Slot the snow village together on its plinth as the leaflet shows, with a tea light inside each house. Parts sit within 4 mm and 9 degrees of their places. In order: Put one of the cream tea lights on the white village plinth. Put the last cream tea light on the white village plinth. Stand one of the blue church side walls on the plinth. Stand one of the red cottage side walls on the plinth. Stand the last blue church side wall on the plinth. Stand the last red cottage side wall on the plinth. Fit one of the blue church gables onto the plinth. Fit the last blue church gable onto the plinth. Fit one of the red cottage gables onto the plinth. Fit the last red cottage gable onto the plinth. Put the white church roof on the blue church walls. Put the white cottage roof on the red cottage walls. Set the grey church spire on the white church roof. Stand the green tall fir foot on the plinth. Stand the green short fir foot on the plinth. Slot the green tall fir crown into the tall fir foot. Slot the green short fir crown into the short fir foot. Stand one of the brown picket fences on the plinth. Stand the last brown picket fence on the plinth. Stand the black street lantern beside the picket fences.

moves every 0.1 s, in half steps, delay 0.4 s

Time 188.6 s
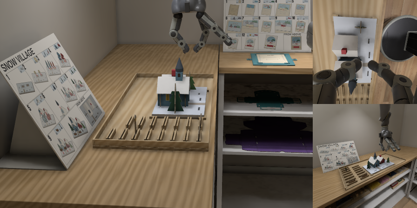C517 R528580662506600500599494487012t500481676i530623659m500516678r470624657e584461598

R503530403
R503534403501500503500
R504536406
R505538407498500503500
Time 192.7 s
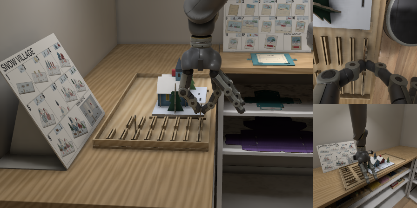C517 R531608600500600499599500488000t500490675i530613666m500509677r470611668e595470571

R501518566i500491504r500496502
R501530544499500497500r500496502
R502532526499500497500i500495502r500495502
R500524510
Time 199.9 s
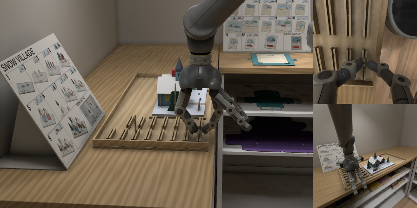C517 R528617576500600500599500488009t500483676i530625657m500515678r470625657e599481559

Rt500505500m500495500
Rt500505500m500495500
R500492500t500505497i500499501m500492496r500499501
R502482501t500516492i500496504m500476487r500495504
R502468508t500525485i500493506m500462475r500493506
R500456517t500527484i500491507m500460473r500493506
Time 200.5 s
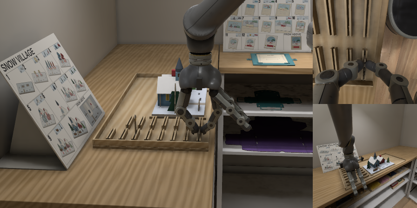C517 R528617576500600500599500488001t500487676i530625657m500511678r470625657e599481559

R501450537t500527485i500491507m500460473r500492506
R506448562501500498500i500494505r500492506
R505450581t500526486i500497502r500492506
R507454592502500497500r500492505
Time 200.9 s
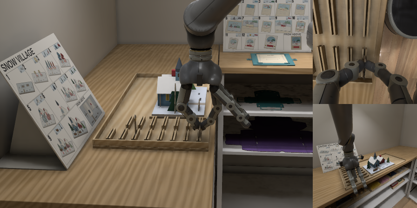C517 R528612577500600500599500488000t500489675i530619662m500509677r470620661e601477561

R509456596i500498501r500492505
R508458598504502498500i500497502r500493504
R507462599i500496502r500493504e491482528
R507464599504500498500
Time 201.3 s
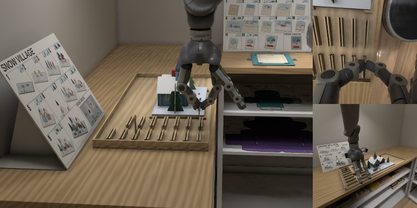C517 R529601591500600500599500488000t500490674i530609670m500509677r470611668e601468568

R507468599
R508472602i500496502r500497501
R508482605504500498500i500495503
R508492605r500497501
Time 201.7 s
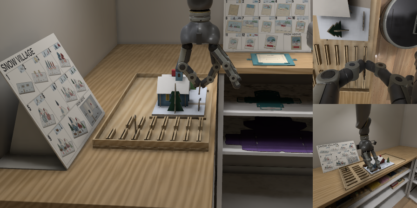C517 R531592613501600502599499488000t500490674i530605672m500509677r470602673e600463576

R507512599i500496502r500496501
R506536594504500498500i500499500
R506560577
R503576553i500499500
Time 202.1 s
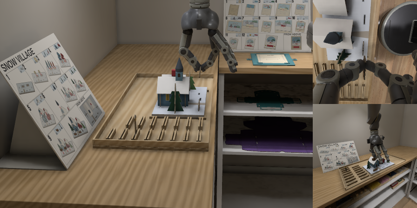C517 R533587635503600504599498488000t500490674i530601674m500509677r470598675e594460585

R505578532503502499500i500497501m500459473
R503568517
R499552504
R500536500
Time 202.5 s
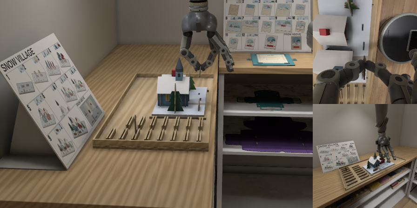C517 R534597654504600505599496488000t500490674i530599675m500509677r470594676e580467592

R502522501
hold
hold
hold
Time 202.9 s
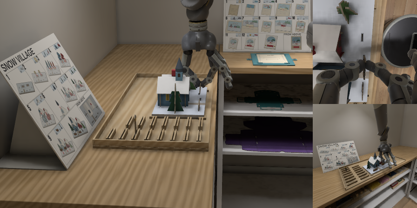C517 R535610657505600506599496488000t500490674i530596676m500509677r470594676e572474594

R500504500
R500508500
R500508500
R500506500
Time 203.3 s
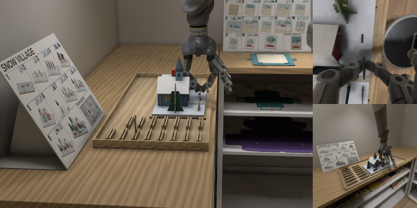C517 R535612657505600506599496487000t500490674i530596676m500509677r470594676e572475594

R500504500
R503504499
hold
R503502499
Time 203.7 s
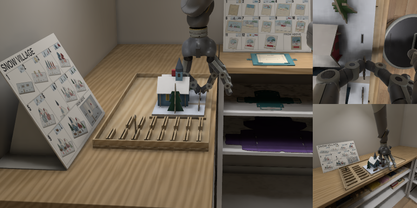C517 R535614657505600506599496488000t500490674i530596676m500509677r470594676e571476595

R500502500498500499500
R500504500496500499500
R499504502493500500500
R499504502493500500500
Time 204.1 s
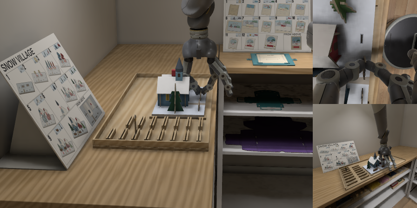C517 R535614657504600506599496488000t500490674i530596676m500509677r470594676e571476595

R499506504494498501500
R501508503494498501500
R500506500
hold
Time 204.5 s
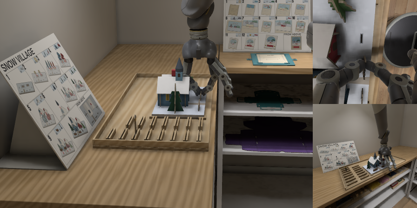C517 R535615657505600502599495488000t500490674i530596676m500509677r470594676e569476598

R500502500
hold
R500502500499500502500t500519490i500499500m500468481
R500502500500500507500t500507497m500488495
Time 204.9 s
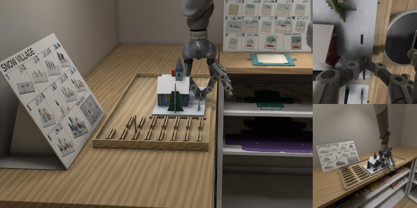C517 R535616658504600499599495489000t500490674i530596676m500509677r470594676e568476600

R502500501501500513500t500499500i500501500m500501500
R503500499503500514500t500498500i500501500m500502500
R503502499502500511500t500497500m500502500
Rt500496500m500503500
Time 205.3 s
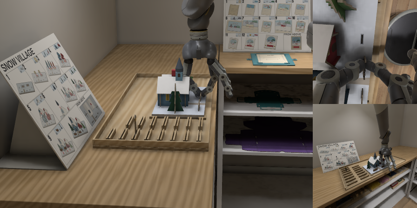C517 R535616658502600499599498489000t500489675i530595676m500509677r470594676e569475601

Rt500494500i500514492m500505500r500514493
R500498500t500494501i500517490r500517491
Rt500497501i500519488r500521488
Ri500515490r500515490
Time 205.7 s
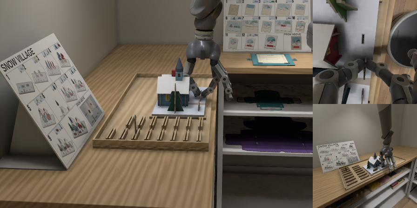C517 R536617658495600500599505489003t500486675i530596676m500512678r470594676e571472603

Rt500499500i500511492r500512491
R499498502i500508494r500509493
R500488500
R500474500i500503497
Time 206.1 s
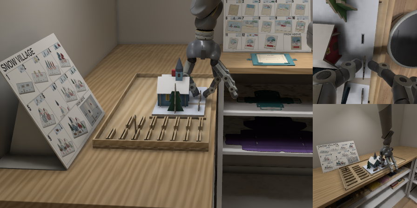C517 R536616658495600500599505489012t500481676i530616664m500517678r470616664e571471603

R500458500
R501442498
R498422496e548464479
R492410490
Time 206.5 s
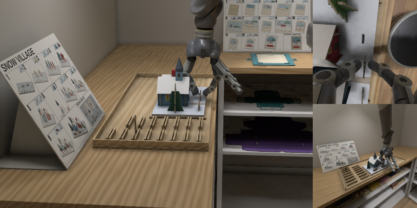C517 R535614658494600500599506489013t500481675i530624658m500517678r470625657e573470602

R485408475
R475410461499500497500
R463422444
R454438430501500496500
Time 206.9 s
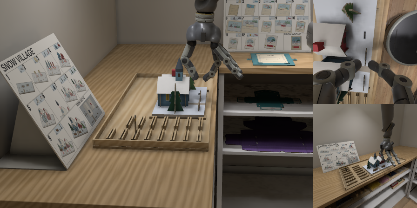C517 R535597657494600500599506488013t500481675i530624657m500517678r470625657e583461599

R447458418
R443474413
R443488410
R443498410498500499500
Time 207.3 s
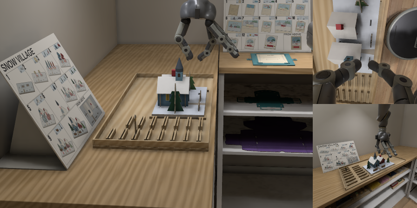C517 R528580645495600500599505488013t500481675i530625657m500517678r470625657e594456593

R441506409
R443510410499498497500
R444514411
R443518413
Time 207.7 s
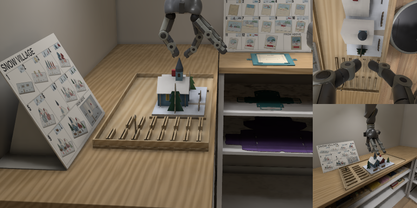C517 R515576626497600500599503488013t500481675i530625657m500517678r470625657e594460585

R443522413
R443524413
R445530414498500499500
R447536418
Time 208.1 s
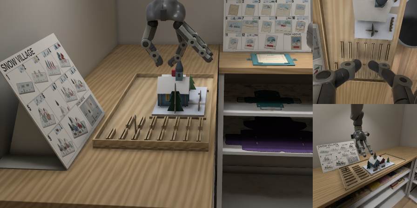C517 R503579606499600501599501489013t500481675i530625657m500517678r470625657e589469578

R451546426
R461554437
R475556461497500501500
R488554482
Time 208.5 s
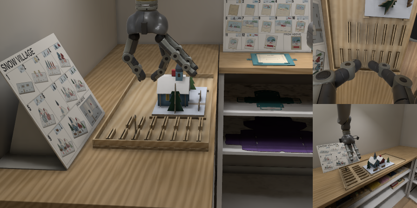C517 R490586587500600501599500488013t500481675i530625657m500517678r470625657e581480574

R495542497499500502500
R500528500
R500512500
hold
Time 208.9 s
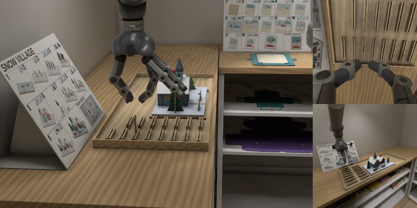C517 R484598578501600500599499488013t500481675i530625657m500517678r470625657e575491572

hold
hold
R499508502t500502500m500498500
R499516502t500504499i500498501m500493498r500499501
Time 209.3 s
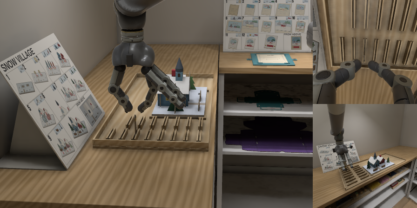C517 R484602578500600500599500488013t500481675i530625657m500517678r470625657e575493571

R499524502t500502500i500501500m500498500r500500499
R500528500t500505498i500498502m500492497r500499501
R500524500t500499501i500501499m500502501r500501499
R500516500t500499501r500504496
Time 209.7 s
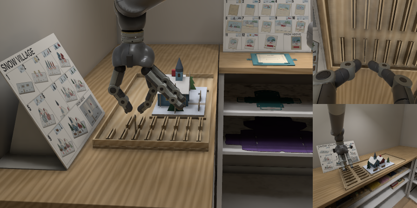C517 R484604578500600500599500488010t500482675i530624657m500515677r470624657e574494571

Rr500503497
R502502501i500501499
Rr500504497
hold
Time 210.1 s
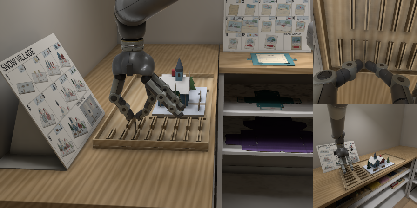C517 R484609578500600500599500488006t500483675i530623658m500513677r470623659e573497571

Rr500502498
Rt500504500m500497500
Rt500505500m500496500
Rt500505500
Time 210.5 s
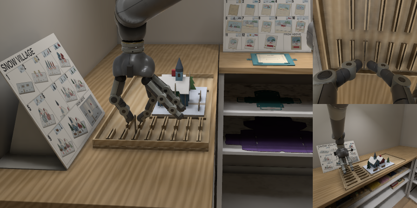C517 R484609578500600500599500488008t500483676i530624657m500514678r470624657e573497571

Rt500505500m500496500
R500498500t500505500m500496500
R500488500t500510495i500498502m500485493r500497503
R500476500t500519489i500496504m500469482r500493506
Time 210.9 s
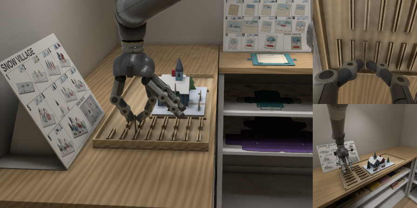C517 R484609578500600500599500488002t500486676i530624657m500511678r470625657e573497571

R502458504t500527483i500493506m500458471r500493506
R504442508i500492506m500460473r500492506
R511428522t500526485i500492506m500459473r500492506
R520422538499500497500i500492506r500492506
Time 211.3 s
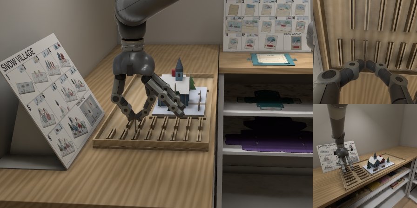C517 R484606578500600500599500489000t500489675i530623658m500510677r470622659e574496571

R529424556i500492505r500492505
R536432568i500492505r500492505
R541440574501500496500i500492505r500492505
R544448581t500525486i500492505r500492505
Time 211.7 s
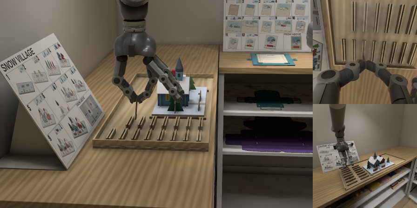C517 R487592582500600500599500488000t500490674i530614666m500509677r470613667e578486573

R546454585i500492505r500493504e526456522
R548458586i500492504r500496502e524460521
R548462586501500496500
R548468589r500498500
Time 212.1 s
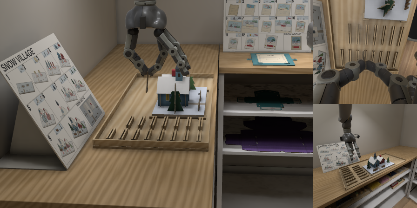C517 R495578598501600499599499488000t500490674i530604672m500509677r470603673e584473579

R549472592i500498501r500498501
R549472592
R549474592r500497501
R547480590501500496500
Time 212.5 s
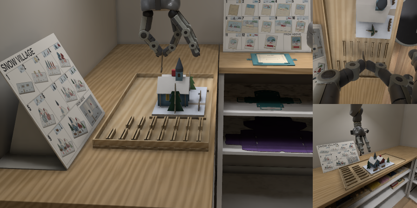C517 R506570617503600499599497488000t500490674i530596676m500509677r470598675e590464585

R549488592
R551494593
R551506593
R547518590501502498500
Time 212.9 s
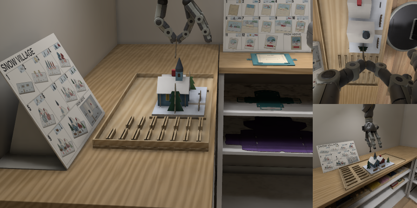C517 R517564638504600499599496489000t500490674i530595676m500509677r470595676e593457593

R543540583501502496500
R539560570
R530580552501500498500
R518592534
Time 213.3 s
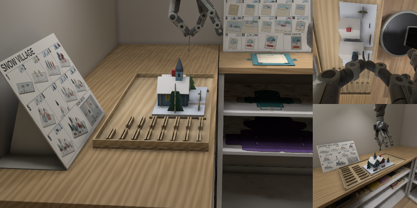C517 R528566658505600499599495488000t500490674i530595676m500509677r470594676e592454600

R508596517
R503592507
R503580499
R501564498
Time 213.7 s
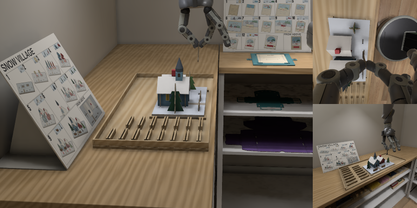C517 R535582670507600498599493488000t500490674i530595676m500509677r470595676e581460605

R498544499
R500528500500500500500
R500514500
hold
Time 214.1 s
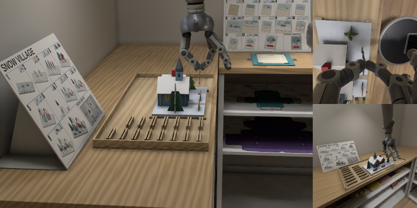C517 R535600671507600499599493488000t500490674i530595676m500509677r470595676e572469607

hold
R501500498
hold
R498502499
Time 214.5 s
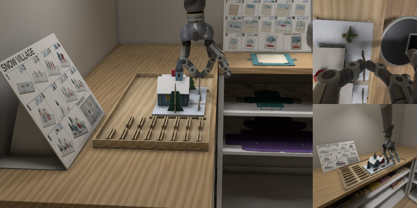C517 R535604671507600499599493488000t500490674i530595676m500509677r470595676e570471608

R496506499501500498500
R497508501
R500508500
R502508501
R502508501
R500510500m500458472
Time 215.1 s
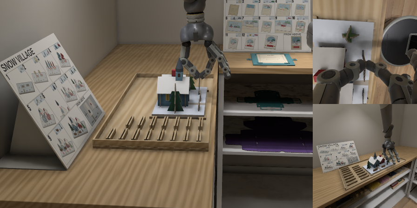C517 R535605671508600499599492488000t500490674i530595676m500509677r470595676e569472607

R500510500
hold
hold
hold
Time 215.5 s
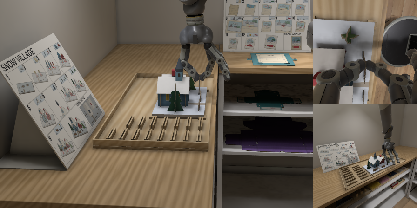C517 R535607671508600499599492488000t500490674i530595676m500509677r470595676e568473608

R501500498501502506500t500519490m500467480
R501500498500502510500t500507497m500488495
R503498499502500511500t500499500m500501500
R502500501502500508500t500498500m500502500
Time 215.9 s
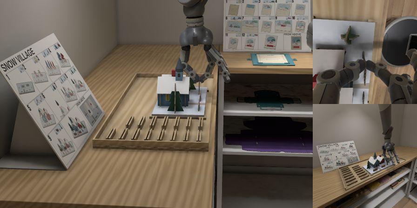C517 R535608671508600499599492488000t500490674i530595676m500509677r470595676e568474608

R500500500t500497500m500503500
Rt500496500m500503500
Rt500494500i500514492m500504500r500514493
Ri500517491r500520489
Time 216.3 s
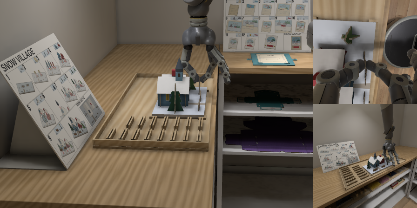C517 R535608671501600500599499487000t500488675i530595676m500512678r470595676e570470608

Rt500496501i500520488r500522487
Ri500516489r500516489
R500498500i500512490r500511491
R500488500i500508493
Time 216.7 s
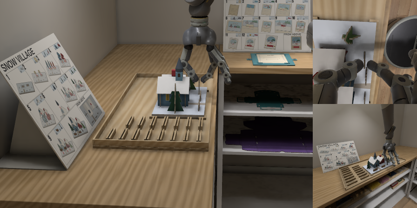C517 R535608671500600500599500487009t500483675i530605671m500515678r470606671e570470608

R500474500i500505496m500501500r500504496
R500456500r500505496e523480487
R500440500i500501499e532472485
R504422498500498500500e545460487
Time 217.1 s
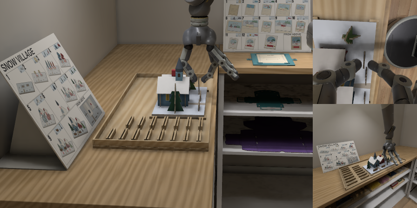C517 R535607671500600500599500487012t500481676i530622659m500516678r470621661e571470608

R507416497r500501499e551456489
R506446499i500504497e533474494
R503482499e509492497
R499500502i500503497
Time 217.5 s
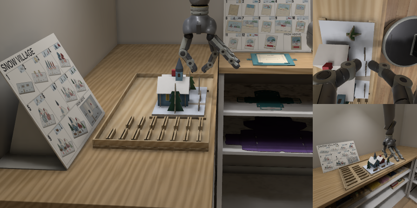C517 R535594670500600501599500488013t500481676i530622659m500517678r470625657e578463606

hold
R500498500t500495500m500504500
R501490498t500487500m500513500
R505480496t500479500m500521500
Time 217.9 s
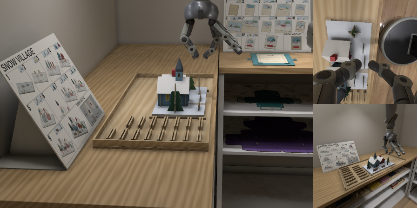C517 R536587670500600500599500488013t500481676i530625657m500517678r470625657e583459605

R513466495t500480500m500520501
R516452494
R519440494m500506500
R522434493
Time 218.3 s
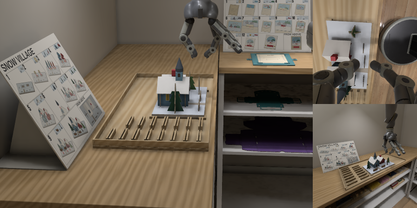C517 R536585670500600500599500488034t500471676i530625657m500528678r470625657e584458604

R519440494
R516450494
R511464495498500499500
R507478497
